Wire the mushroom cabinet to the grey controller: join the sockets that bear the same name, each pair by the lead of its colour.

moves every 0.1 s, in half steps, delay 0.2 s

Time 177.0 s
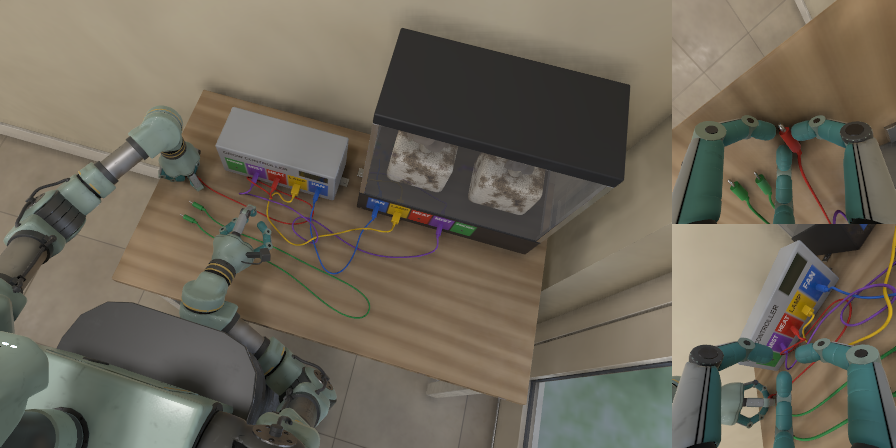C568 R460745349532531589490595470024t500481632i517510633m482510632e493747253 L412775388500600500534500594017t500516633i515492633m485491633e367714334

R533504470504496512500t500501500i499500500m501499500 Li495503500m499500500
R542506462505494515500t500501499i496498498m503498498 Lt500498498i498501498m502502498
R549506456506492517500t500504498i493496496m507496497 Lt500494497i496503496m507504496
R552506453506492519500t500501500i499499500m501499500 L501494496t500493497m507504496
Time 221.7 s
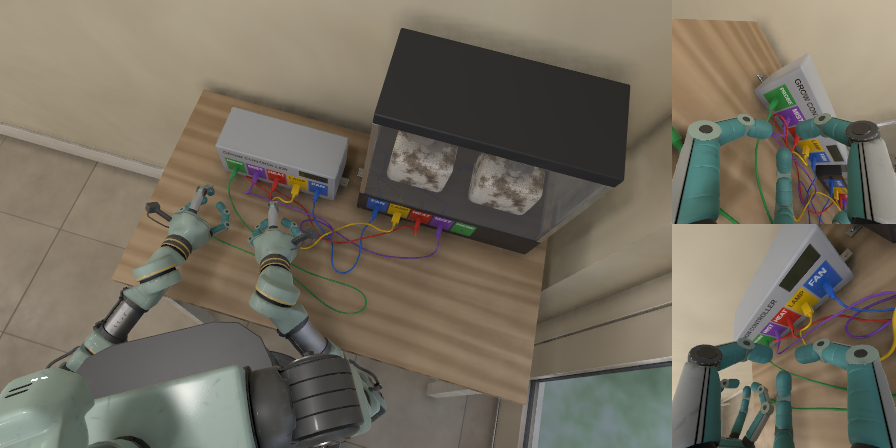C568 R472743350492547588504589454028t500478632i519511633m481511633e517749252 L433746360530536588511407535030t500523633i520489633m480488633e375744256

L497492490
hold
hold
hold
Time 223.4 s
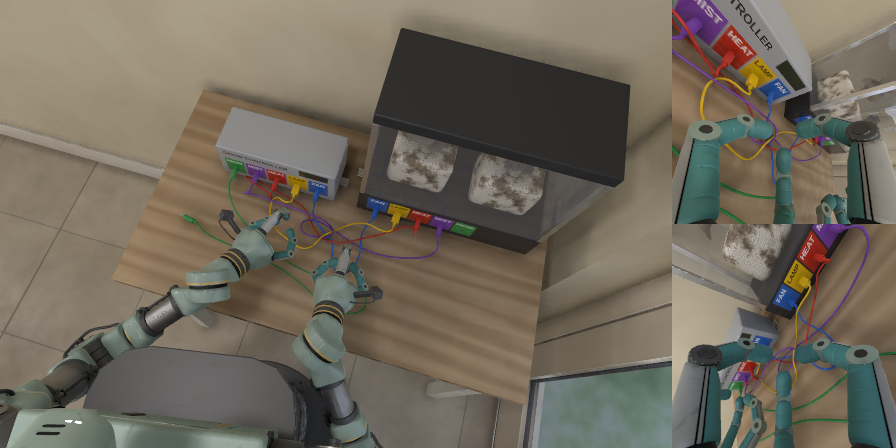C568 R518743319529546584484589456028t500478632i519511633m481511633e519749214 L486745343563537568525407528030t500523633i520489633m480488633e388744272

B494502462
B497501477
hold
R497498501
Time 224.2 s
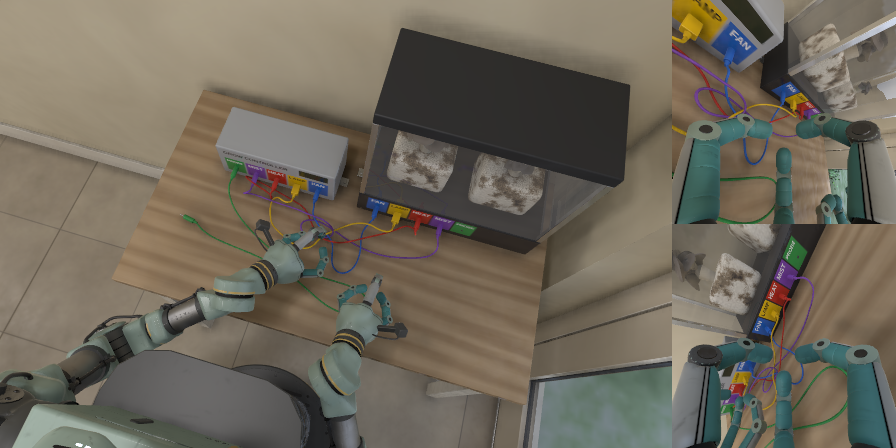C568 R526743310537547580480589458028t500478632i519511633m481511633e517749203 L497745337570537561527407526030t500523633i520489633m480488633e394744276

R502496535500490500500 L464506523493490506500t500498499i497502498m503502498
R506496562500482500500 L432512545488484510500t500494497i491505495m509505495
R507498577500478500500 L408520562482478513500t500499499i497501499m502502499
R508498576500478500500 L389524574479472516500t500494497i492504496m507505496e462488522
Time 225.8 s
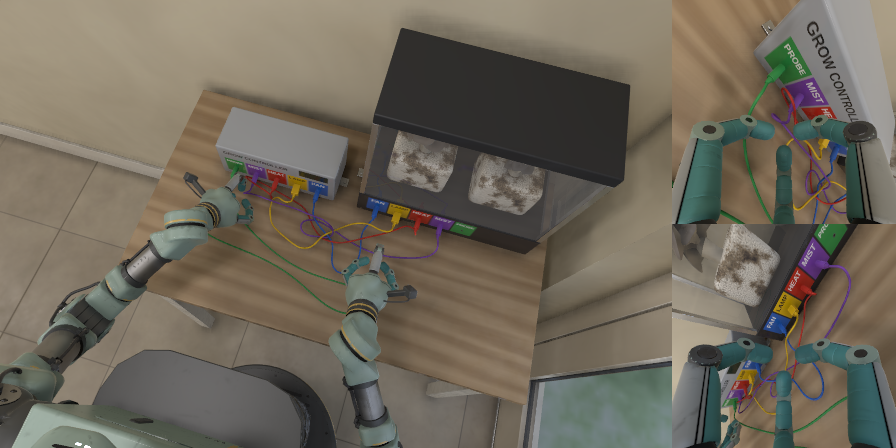C568 R527743326524547585487588455028t500478632i519511633m481511633e529746215 L449757369530570564529429564024t500520632i517490632m483490632e380737288

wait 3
L501498498
hold
hold
L487498495492500505500
L469498492481502510500
L438500489466502517500
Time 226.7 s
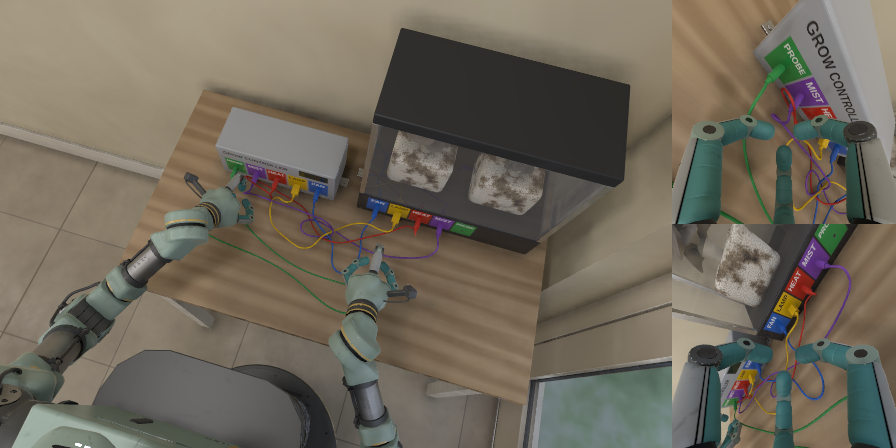C568 R527742326524547585487588455028t500478632i519511633m481511633e529746215 L449758369529571564529430565024t500520632i517490632m483490632e380737288

L413502487453504523500
L389504482437504530500e477452560
L375506481429506535500
L377504479429506535500
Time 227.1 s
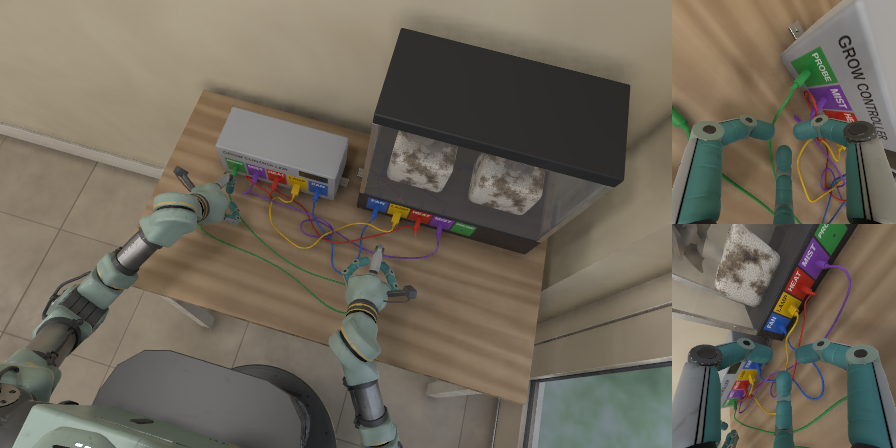C568 R527742326524547585487588455028t500478632i519511633m481511633e529746215 L434759366519589540539455581024t500520632i517490632m483490632e376732294

L389504482437506532500
L413500487450504524500
L438500489463504518500
L465498491477502511500
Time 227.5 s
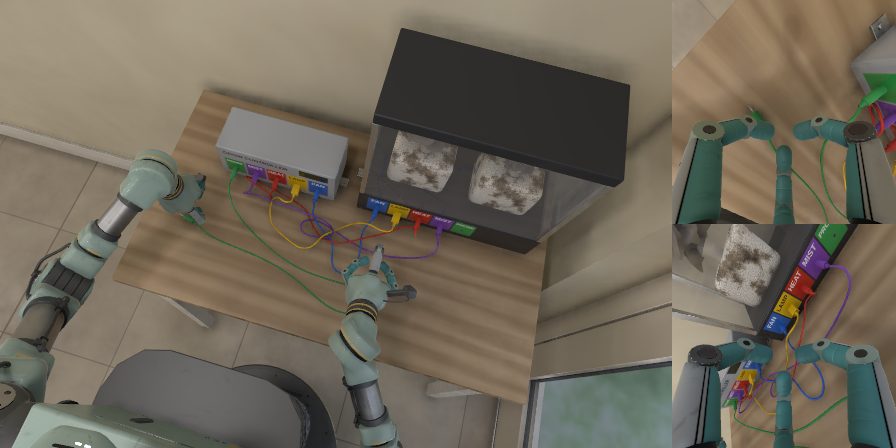C568 R527742326524547585487588455028t500478632i519511633m481511633e529746215 L417761363505599510546489588024t500520632i517490632m483490632e372722305

hold
hold
L501498498500500500500
hold
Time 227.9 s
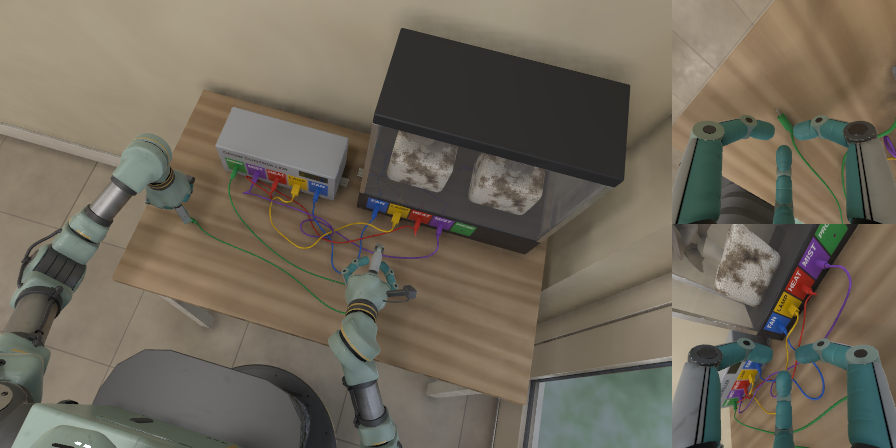C568 R527742326524547585487588455028t500478632i519511633m481511633e529746215 L413761362500600500547500588024t500520632i517490632m483490632e371718308

hold
hold
L502516490
L502534484500502500500
L501554479500504500500e517536472
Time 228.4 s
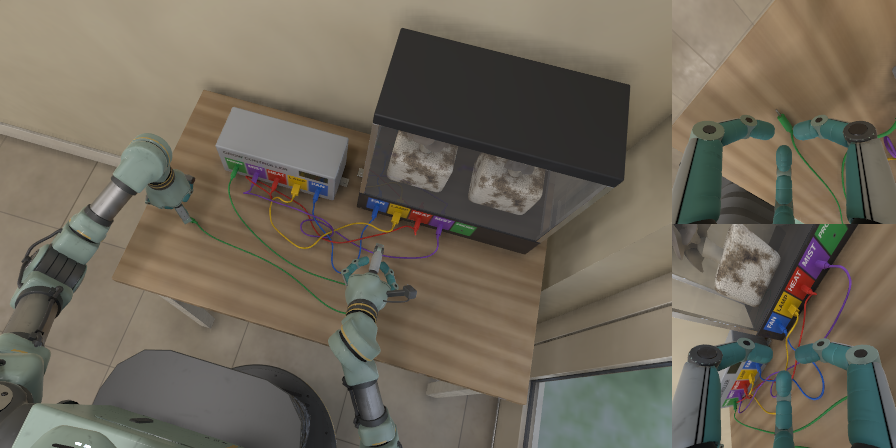C568 R527742326524547585487588455028t500478632i519511633m481511633e529746215 L413761362500600500547500588024t500520632i517490632m483490632e371718307

L502560484
L500556487
L500542494
L500524496
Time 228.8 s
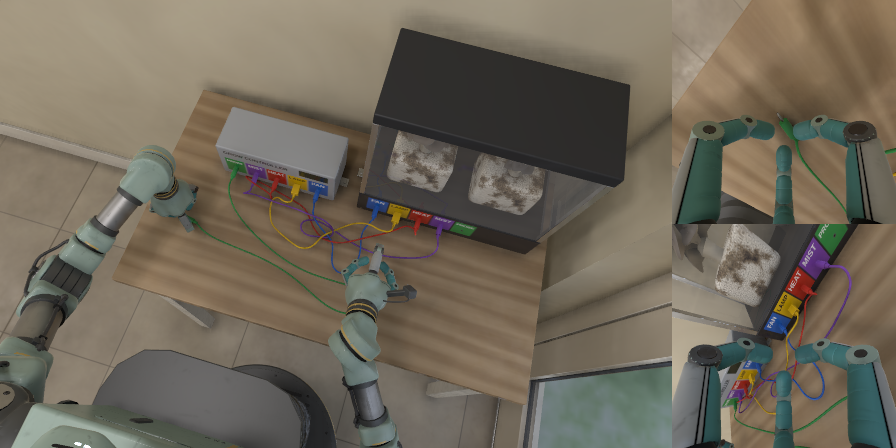C568 R527742326524547585487588455028t500478632i519511633m481511633e529746215 L413772359500600500548500588024t500520632i517490632m483490632e373724303

hold
hold
hold
hold
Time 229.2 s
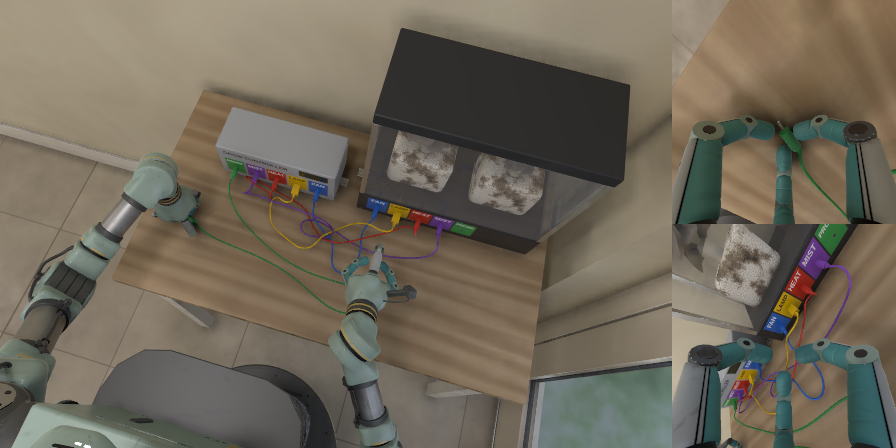C568 R527742326524547585487588455028t500478632i519511633m481511633e529746215 L413775359500600500548500588024t500520632i517490632m483490632e374725301

R502498494501500503500t500501500i499499499m501499499 Lt500495500i496502500m504502500
R502498488502498505500t500504499i496497498m505497498
R504498484504498508500t500501500i499499500m501500500 Lt500495500i496502500m504502500
R504498482505496508500t500503499i496498498m504498498 Lt500499500i496502500m504503500
R506498483505498508500t500502501i499500501m501500501 Lt500502500i496502500m499500500
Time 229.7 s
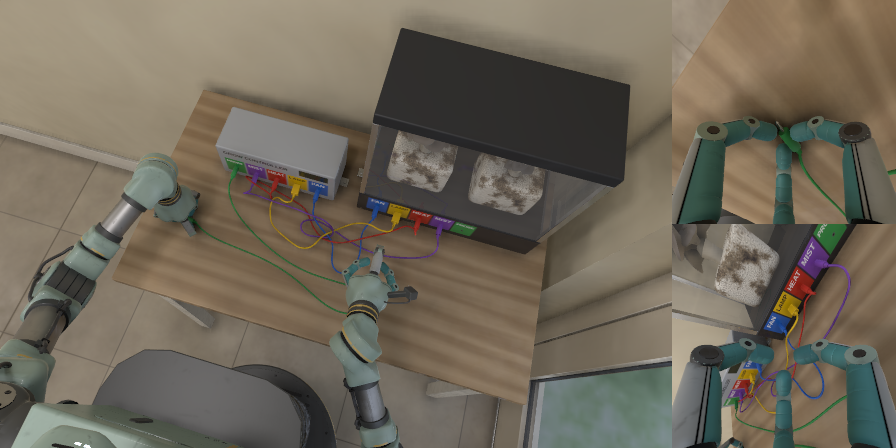C568 R527743325523547586485588456022t500480632i516509631m484509632e530746213 L413775359500600500548500588016t500515633i514492633m486492633e374725301

R506498483505496510500t500501500i498499499m503498499 Li496503500
R506498479506496513500t500500501i500500502m500500502 Lt500498499i498501498m503502498
R510500474507496515500t500502499i497498499m503498499 L500494500t500494497i495503495m508505495
R509502469508496518500t500500501i501500501m499501501e522488453 L501478498i496502496
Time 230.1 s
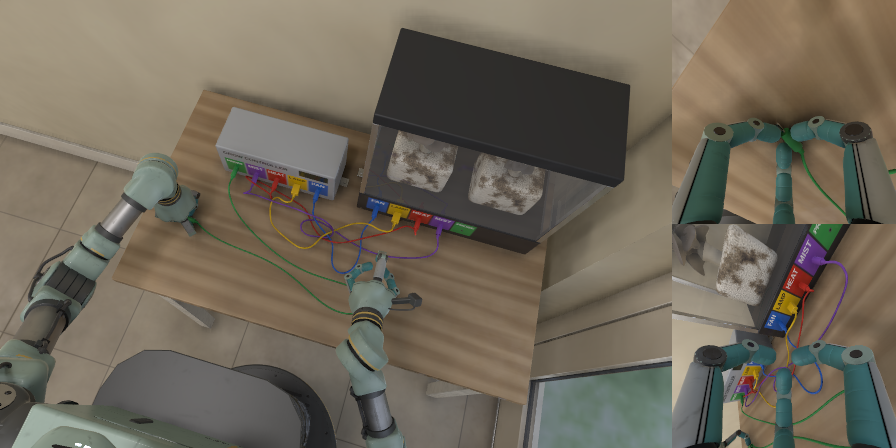C568 R528742323518545587481589458019t500482632i515509632m486508632e534745209 L413774359500600500548500588013t500517632i510494633m486492633e374725301

R511500466510494519500e523486449 L501454498t500496498i498502498m504503497
R511500466510494519500m498501501e524482447 L501418498t500495498i498503499m503504498
R512498464510494519500 L501388498t500495497i497503498m504505497
R512500464511494523500 L505360498503502499500e452410559
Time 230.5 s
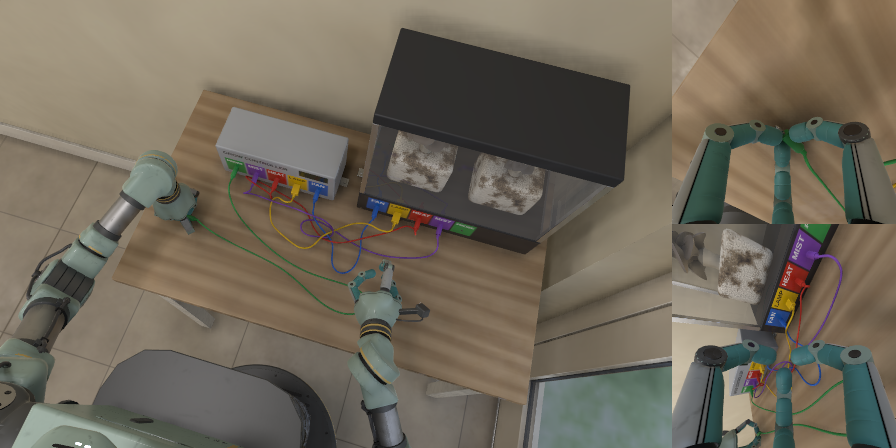C568 R530743318511542590473588462019t500482633i515509632m485509632e538742200 L413769359500600500548500588009t500515632i509494631m491492631e372723303

R513500460512494524500 L511352493501504496500t500494496i496504497m504506495e443386566
R514502456514492526500 L539362481505510487500t500493495i495505496m505507494e453396557
R516500452515492529500 L571386465508518478500t500492495m506508494
R516502451515492529500 L606426450512526468500
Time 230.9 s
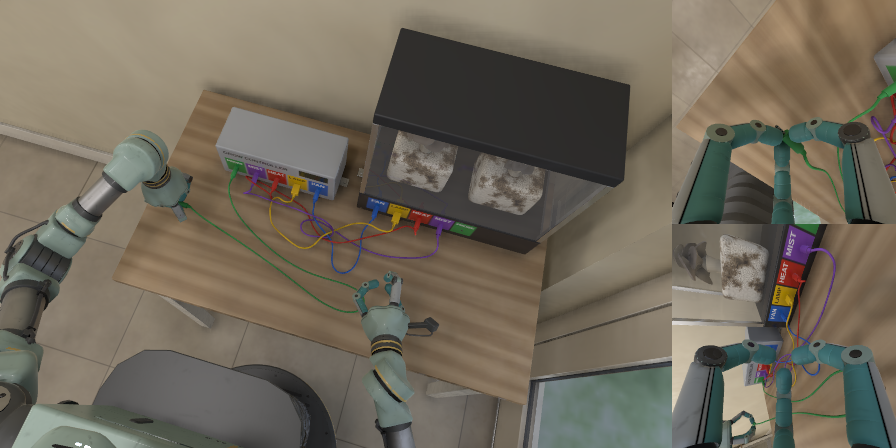C568 R532743311502537593461586467020t500482633i516509632m485509633e542737190 L417744358504600503551496586008t500515632i508494630m491493631e364707313

R516500451515492529500 L628460443517532461500
R514500452513492528500 L641484442518536458500e566578472
R511496455514492526500 L644496441519536456500e580596457
R505492457512492526500 L644500441519536456500e592600449
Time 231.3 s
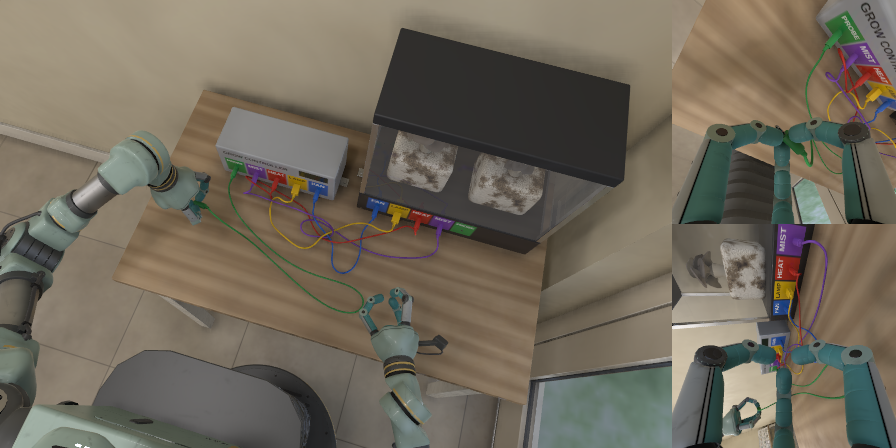C568 R534744304493529595450582471020t500482633i516509632m485509633e548730178 L435737351522597508561479576007t500515632i508494630m492493631e367710313

R500490460512494524500 L642500440521534456500e597596440
R498486461512494524500 L642500440521534456500e603592432
R495486462511494521500 L642500440521534455500e608586423
R494484466511494521500 L643502443523534455500i497506497m505509494e610578413
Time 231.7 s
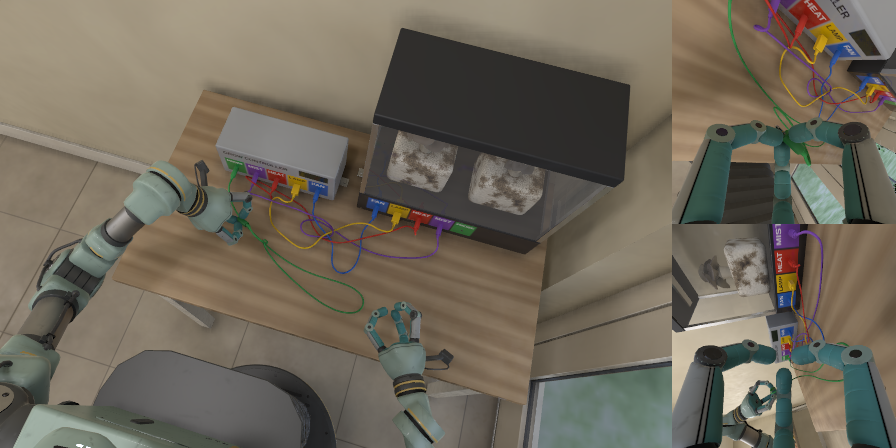C568 R534742297485521597440576474020t500482633i516509632m485509633e552723171 L460737341548587511567456560007t500515632i508494630m492493631e383725304

R490484470510494519500 L643506443525534456500e608570406
R485482484 L643508443527532457500e604560400
R480482497 L639510443527528457500e595550401
R476482506 L619510451527524463500e572538416
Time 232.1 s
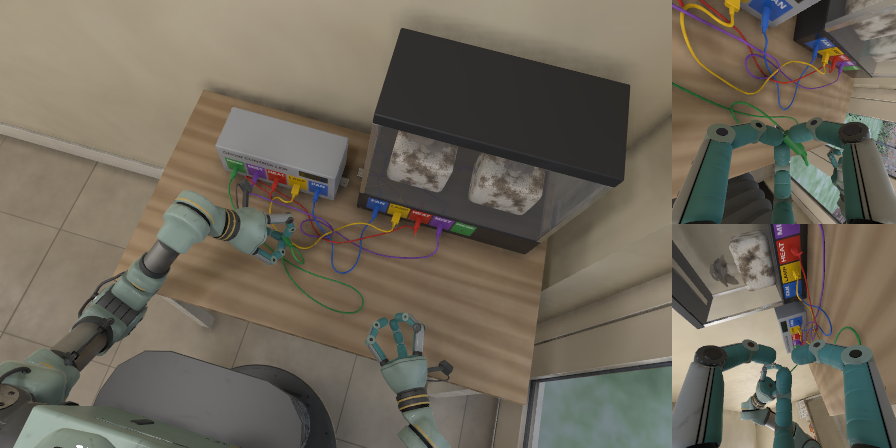C568 R533740292480514597432570476020t500482633i516509632m485509633e554718167 L487738331572569510561430537007t500515632i508495631m492493631e400737289

R479484509 L596508459523518468500e537522448
R480486507 L581506466521514474500e481500506
R483488506500500500500 L578506468520514475500e437472566
R480488507 L579508466521514474500e421446607
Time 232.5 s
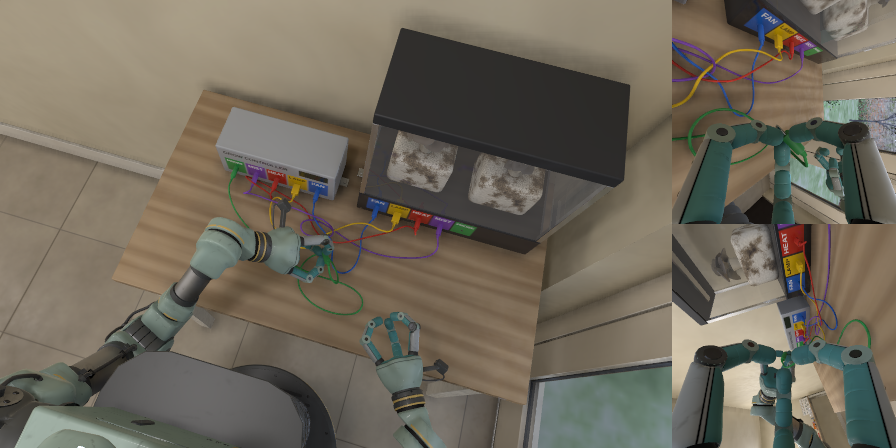C568 R530737294480513597432570476020t500482633i516509632m485509633e552720168 L505739324584553509551416521007t500515632i508495631m492493631e408742279

R479486509 L581512466521514474500t500492495m504509494e439432616
R481490516 L574516468518514475500e469432599
R487500529 L564512471515512478500e498444574
R492508533 L546508479511510483500i498505498m503509494e508460548
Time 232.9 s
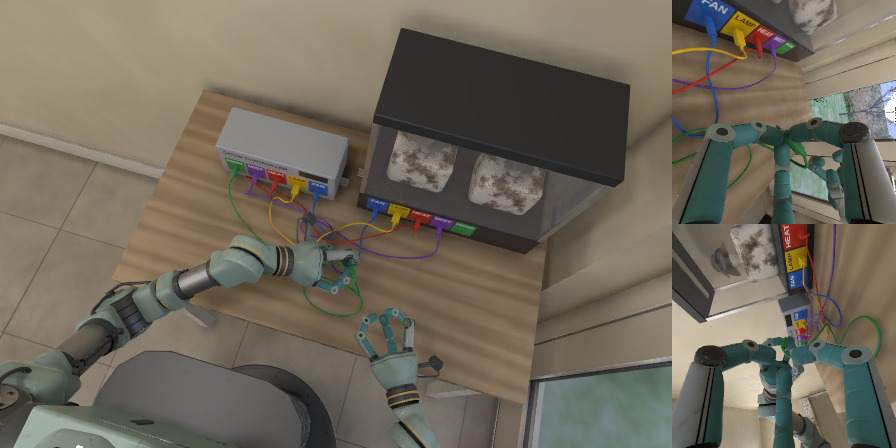C568 R527736295480513597432570476020t500482633i516509632m485509633e550723169 L518740319591541509541409509007t500515632i508495631m492493632e399733296

R495508524 L524502488e507478526
L508500495e504488512
R497498501
Lt500494496i501503499m500507496
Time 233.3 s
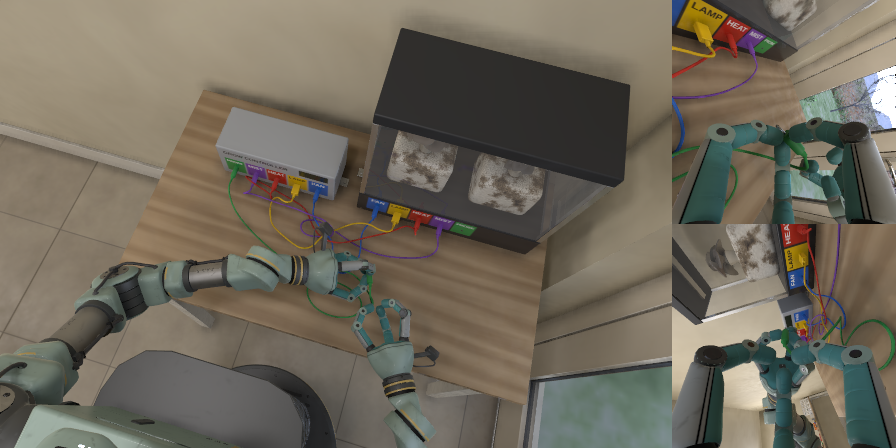C568 R527737300480513597432569476020t500482633i516509632m485509633e549726173 L524742316594534506534406503007t500515632i508495631m492493632e400728302

hold
hold
Lt500493496m501507497
hold
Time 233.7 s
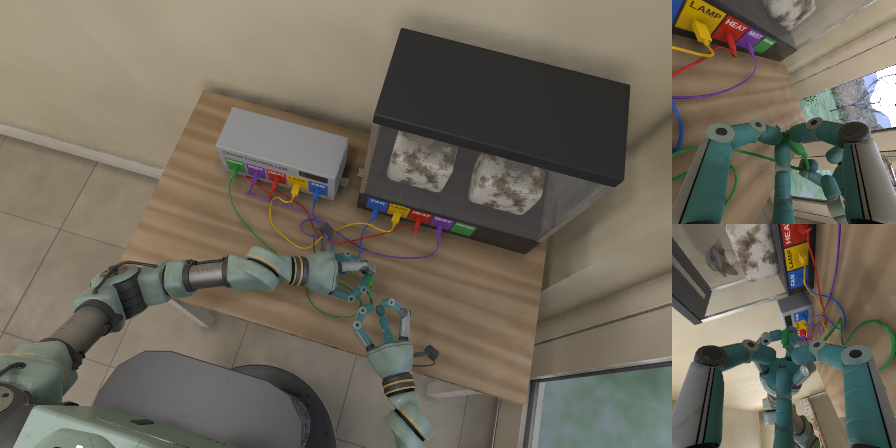C568 R527737300480513597432570476020t500482633i516509632m485509633e550726173 L524742316594534506534406503008t500515631i509494631m491493631e400728302

hold
L494496498
hold
L494496500
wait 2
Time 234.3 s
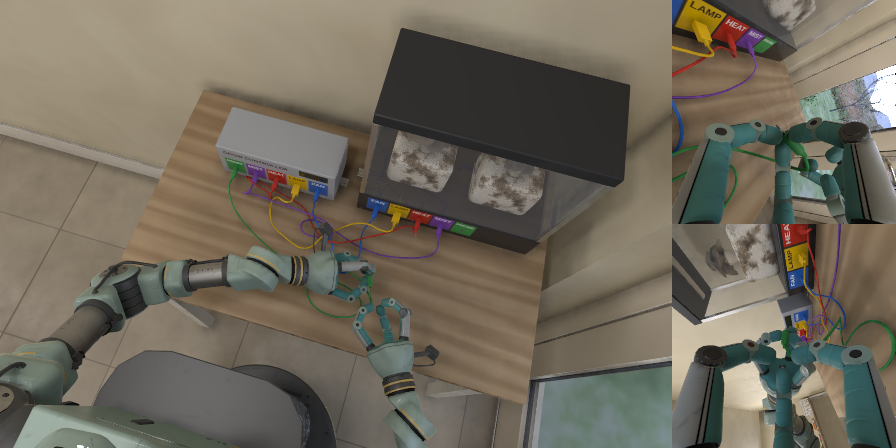C568 R527737300480513597432570476020t500482633i516509632m485509633e550726173 L524742316594534506534406503008t500515631i509494631m491493631e399728302

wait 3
R497498503495500496500
R495498507489500489500
R492498514479500481500
R490496520471500474500
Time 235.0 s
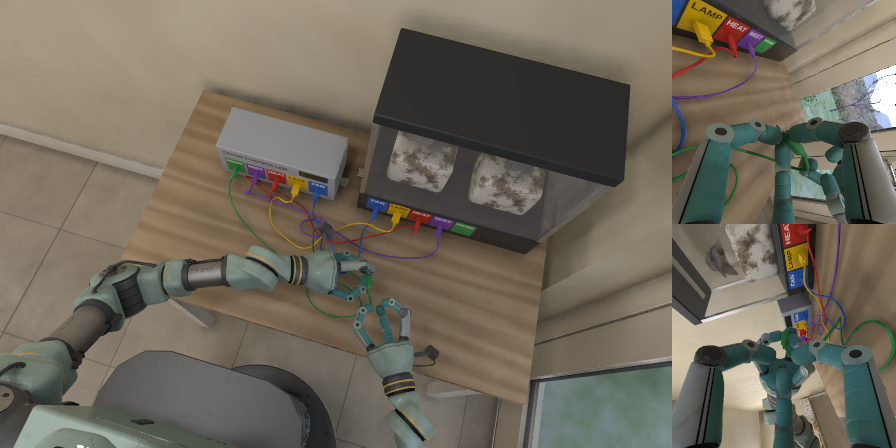C568 R527738300480516597433570475020t500482633i516509632m485509633e550726174 L524741317594534506534406503008t500515631i509494631m491493631e399728302

R488498526471500474500e512520560
R487498529474500477500
R484502530484500485500
R484502532
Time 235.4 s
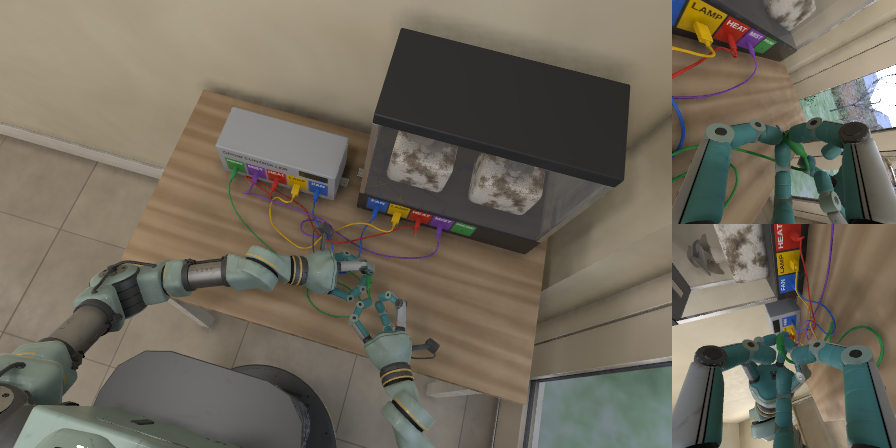C568 R525738304484533593443574464020t500482633i516509632m485509633e551729182 L524742317594534506534406503008t500515631i509494631m491493631e399728302

R484502530
R486500525
R490498515
hold
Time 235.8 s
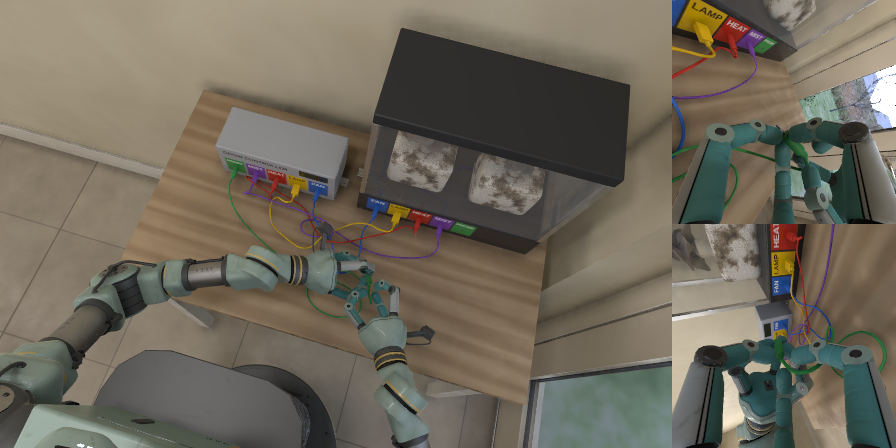C568 R523739309485537592446574461020t500482633i516509632m485509633e550732189 L524741317594534506534406503008t500515631i509494631m491493631e399728302

hold
hold
R498498499
hold
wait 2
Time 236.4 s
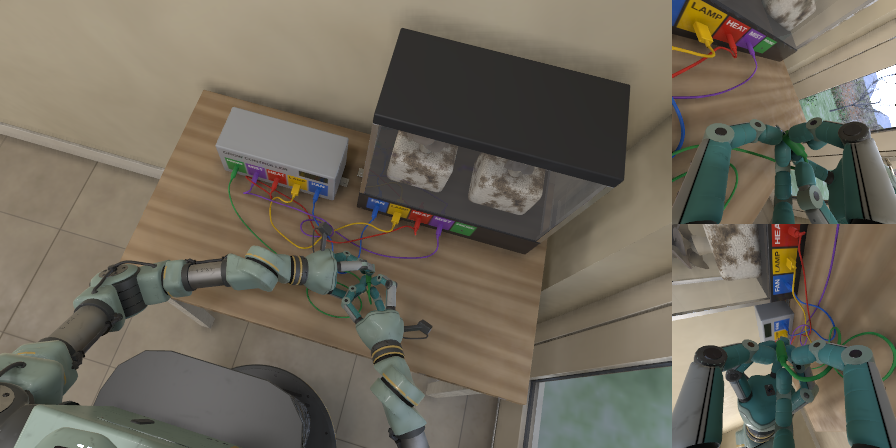C568 R523739311485537592446574461020t500482633i516509632m485509633e550733191 L524741317594534506534406503008t500515631i509494631m491493631e399728302

hold
Rt500505499i496498500m504498500
Rt500506499
Rt500505500i496498500m504498500
Rt500504500i496498500m504497500
Rt500504500i496498500m504497500
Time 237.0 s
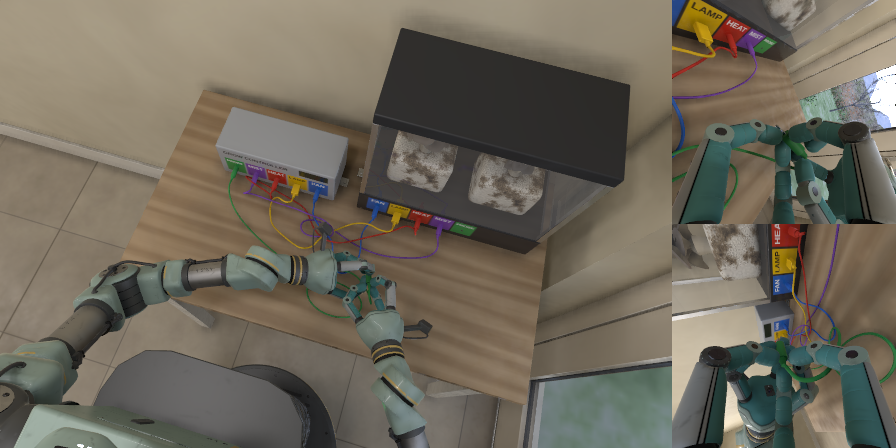C568 R523739311485537592446574461011t500487632i512507632m488507633e550733191 L524741317594534506534406503008t500515631i509494631m491493631e399728302

Rt500499500i496498500m505497500
Ri496497500m500500499
Ri496497500
Rt500503499i497499498m505498497
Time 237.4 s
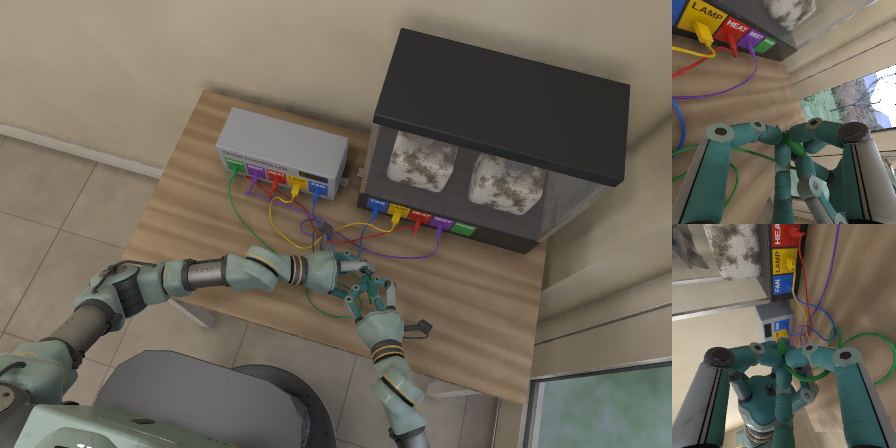C568 R523739311485537592446574461006t500487633i508504633m490505633e550733191 L524741317594534506534406503008t500514631i509494631m491493631e399728302

Rt500509494i490495491m513493491 Lt500494496i499504498
Rt500514491i485492485m519490485
Rt500512492i487493488m515491488
Rt500511493i488494490m514492489 L499496497
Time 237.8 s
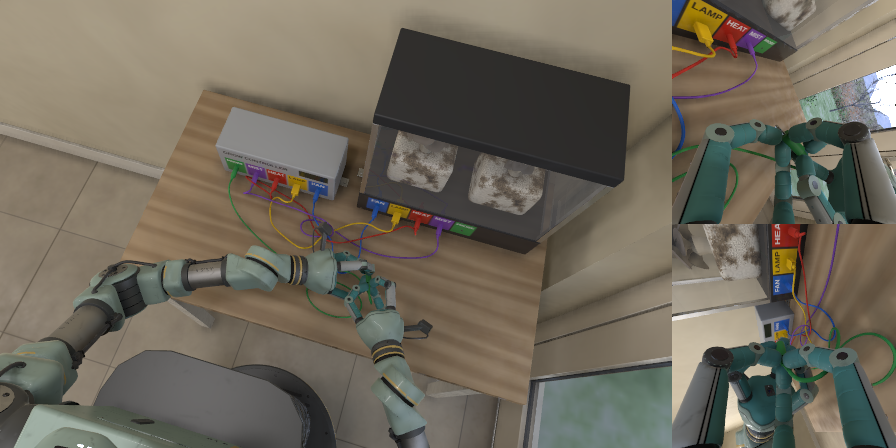C568 R523739311485537592446574461004t500488633i507504632m491505632e550733191 L524742317594534506534406503009t500515631i509494631m490493632e399728302

hold
Rm515491489
Rt500512492i487493488m516491488 Lt500493496m502507496
R496498499t500513491i485492487m517490486 Lt500492495i498506498m503508495
Rt500514489i483491484m519489483 Li497506497m504509494
Rt500515489m520488483 Li496507497m505509494
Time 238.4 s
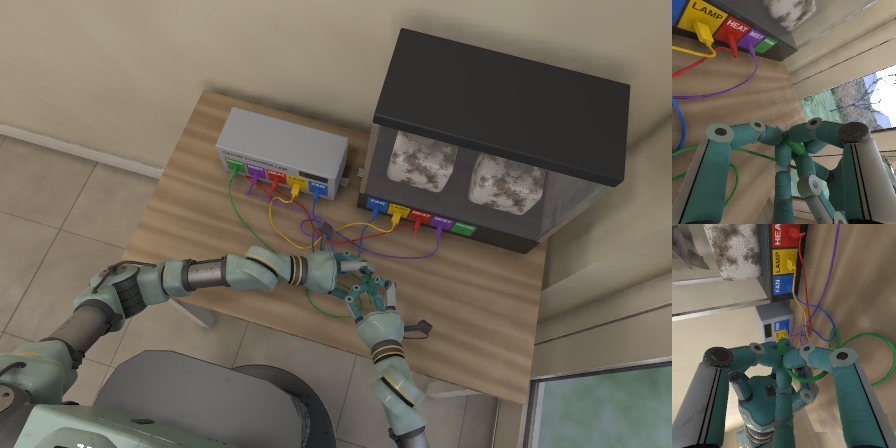C568 R523739311485537592445574461004t500488633i507504632m492505633e550733190 L524742317594534506534406503009t500514631i509494631m490493632e399728302

Li497507497
hold
hold
Lt500496498i499503499m503505497
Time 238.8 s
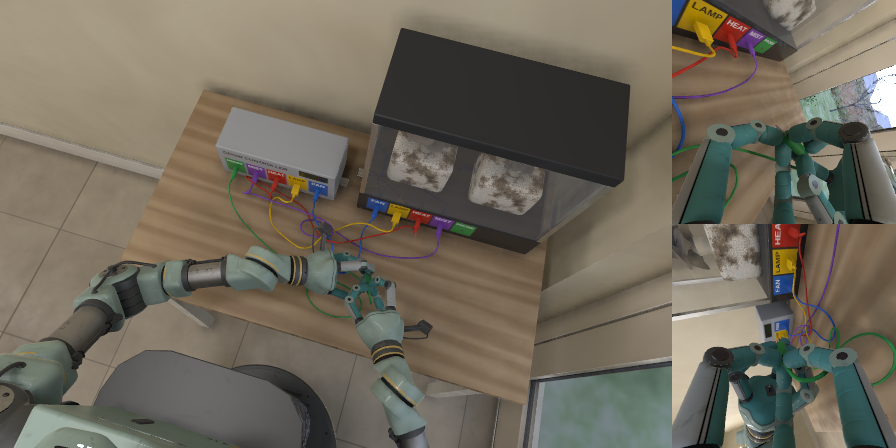C568 R523739311485537592445574461004t500488633i507504632m492505633e550733190 L524742317594534506534406503008t500515631i508494631m491493632e399728302

Ri482490483 Lt500499500i499500500m501500500
Lt500502500i501499500m499499500
Lt500503500i503499500m497499500
Lt500505500i504499500m496499500
Lt500506500i509497500m492497500
